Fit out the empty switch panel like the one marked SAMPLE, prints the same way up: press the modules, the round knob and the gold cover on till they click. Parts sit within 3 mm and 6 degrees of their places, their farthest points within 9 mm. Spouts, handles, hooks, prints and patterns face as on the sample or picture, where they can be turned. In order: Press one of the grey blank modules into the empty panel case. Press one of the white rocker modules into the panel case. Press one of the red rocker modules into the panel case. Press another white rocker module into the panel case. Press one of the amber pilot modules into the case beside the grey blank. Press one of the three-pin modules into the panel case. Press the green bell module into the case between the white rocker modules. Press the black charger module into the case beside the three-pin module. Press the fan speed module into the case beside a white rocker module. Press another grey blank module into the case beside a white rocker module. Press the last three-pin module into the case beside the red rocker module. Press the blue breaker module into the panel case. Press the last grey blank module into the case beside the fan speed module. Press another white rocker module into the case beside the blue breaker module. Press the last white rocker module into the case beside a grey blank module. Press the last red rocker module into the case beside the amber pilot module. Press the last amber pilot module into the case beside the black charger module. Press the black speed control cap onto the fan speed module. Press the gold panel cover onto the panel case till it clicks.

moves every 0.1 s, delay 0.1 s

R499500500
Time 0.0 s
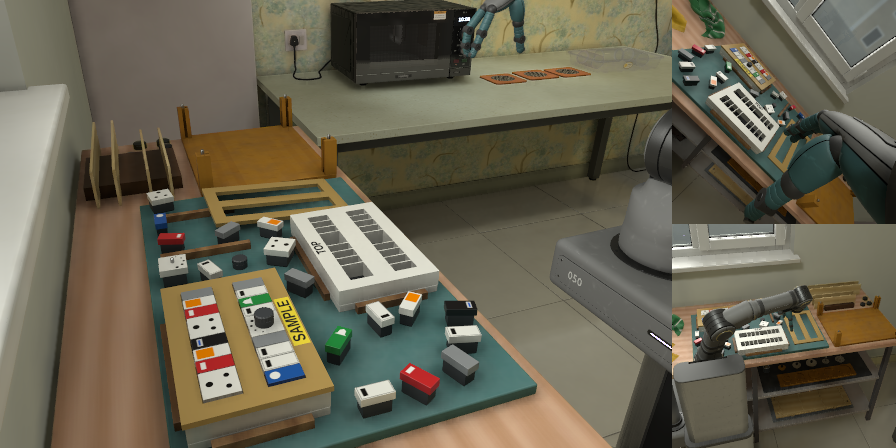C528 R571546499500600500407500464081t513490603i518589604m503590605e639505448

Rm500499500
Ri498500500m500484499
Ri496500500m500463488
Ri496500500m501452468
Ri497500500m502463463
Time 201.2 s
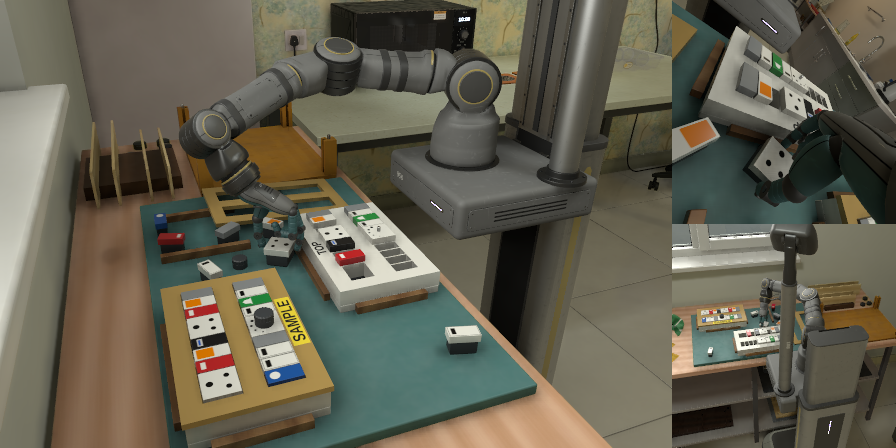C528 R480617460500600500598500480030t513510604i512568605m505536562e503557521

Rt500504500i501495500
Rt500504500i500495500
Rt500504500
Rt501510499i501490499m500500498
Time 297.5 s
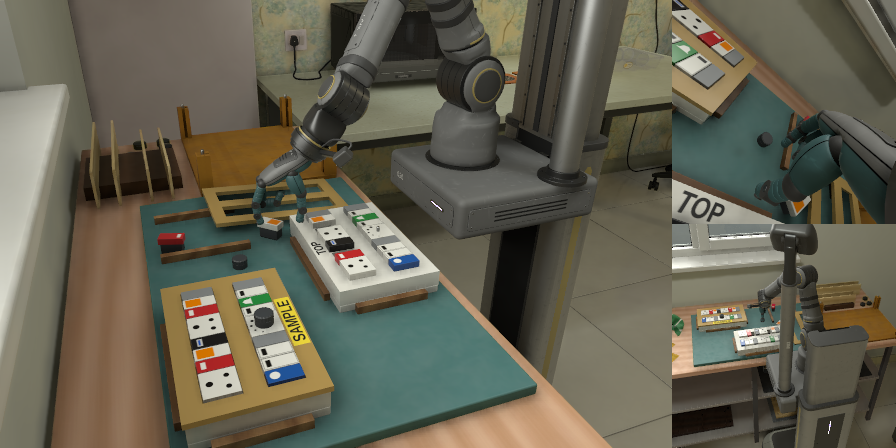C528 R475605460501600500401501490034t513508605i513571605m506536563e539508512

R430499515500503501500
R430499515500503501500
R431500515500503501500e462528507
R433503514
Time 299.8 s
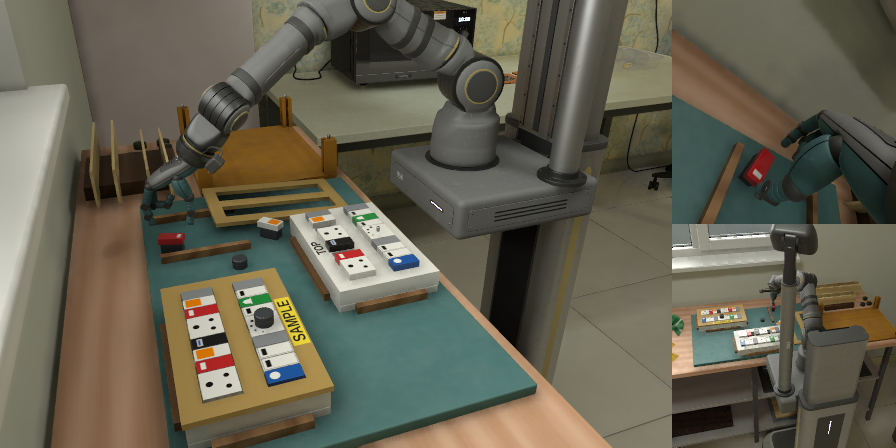C528 R433610467500600500400500495034t513508605i513571605m506536563e515529513

R499511499
R500514500
R500515500
R500514500
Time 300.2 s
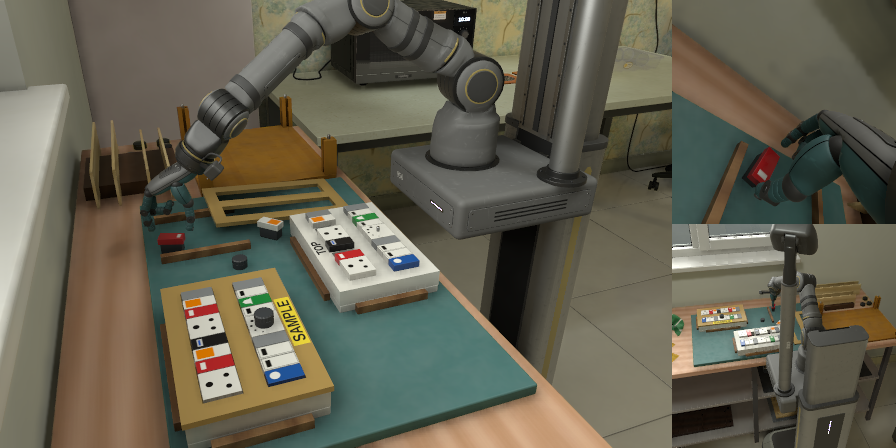C528 R432614467500600500400500496034t513508605i513571605m506536563e514530512

R500511501
hold
hold
hold
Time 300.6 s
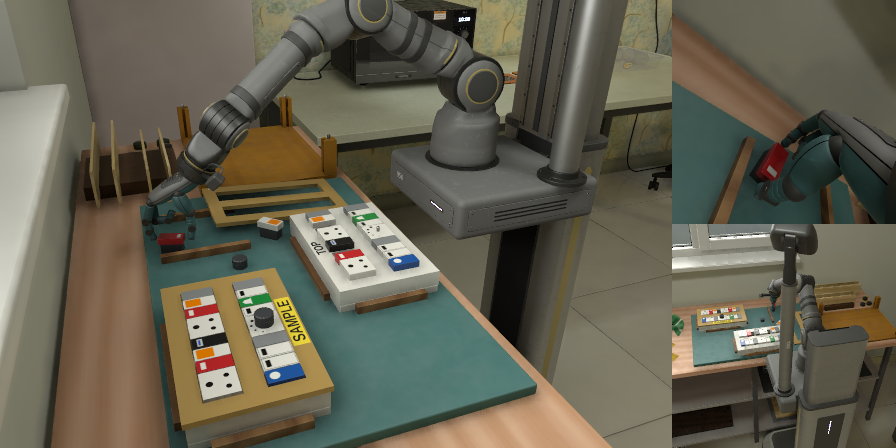C528 R432617467500600500400500495034t513508605i513571605m506536563e514532511

R500500500
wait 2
Rt500504500i500495500
hold
Ri500495500
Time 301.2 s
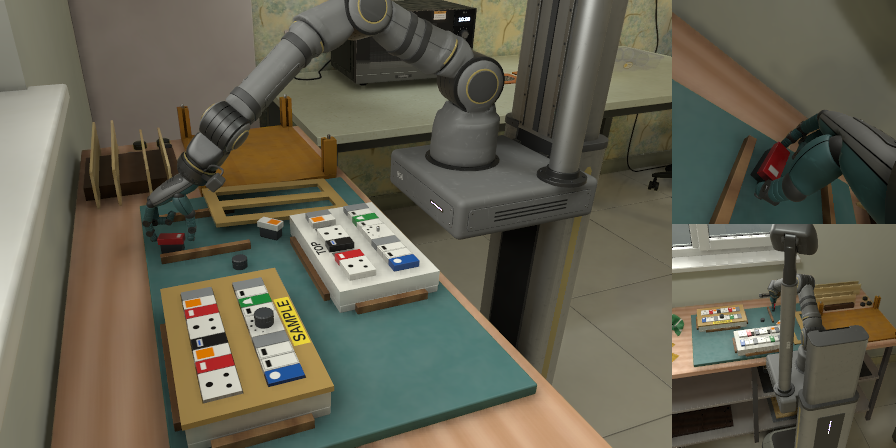C528 R432617467500600500400500495030t513510605i513568605m506536563e514532511

Rt500503500i500495500
Rt500504500i500495500
Ri500495500
Rt500503499
Rt500509499i501491499m500500498
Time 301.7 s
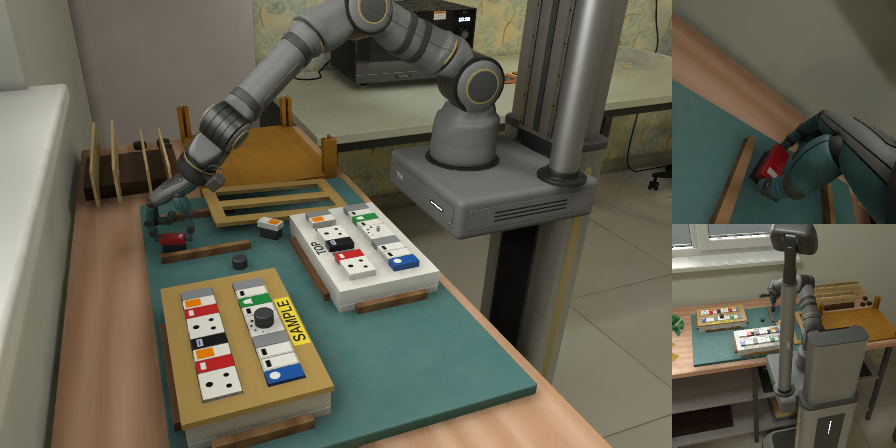C528 R432617467500600500400500495026t513512605i512564606m506536563e514532511

Rt501515498i502486497m500500497
Rt501515498i502486497
R500496501t501517497i502484496m500500497
R500491501m500500497
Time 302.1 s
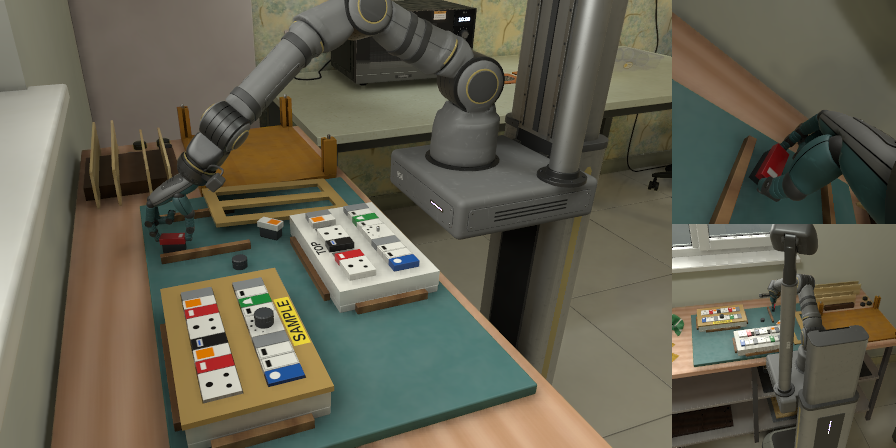C528 R432617467500600500400500495025t513512605i513563605m506537560e514532511

R500486501500497500500
R500482500500493500500m500500497
R501481501500487500500
R502480500500481500500
